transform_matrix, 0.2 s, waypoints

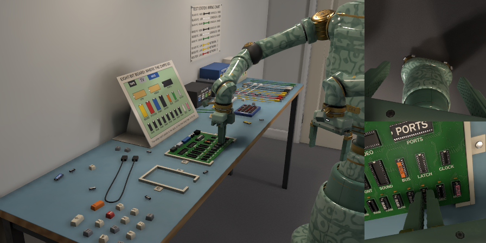R 539 -275 26, 0 -1 -100, -86 -51 0, 6. L 398 96 95, 1 0 -100, -1 -100 0, 110. Base. Camera 1337 757 574, -48 -81 -34, -86 51 0
right matrix: 0.510 -0.860 0.004 0.539 -0.860 -0.510 -0.005 -0.275 0.007 -0.001 -1.000 0.026; gripper: 0.006
left matrix: 1.000 -0.013 0.012 0.398 -0.013 -1.000 -0.004 0.096 0.012 0.004 -1.000 0.095; gripper: 0.110
base: 0.000 0.000 0.000

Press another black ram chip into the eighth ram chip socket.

right matrix: 0.510 -0.860 0.001 0.538 -0.860 -0.510 -0.006 -0.276 0.005 0.002 -1.000 0.011; gripper: 0.000
left matrix: 1.000 -0.013 0.010 0.399 -0.013 -1.000 -0.003 0.096 0.010 0.003 -1.000 0.095
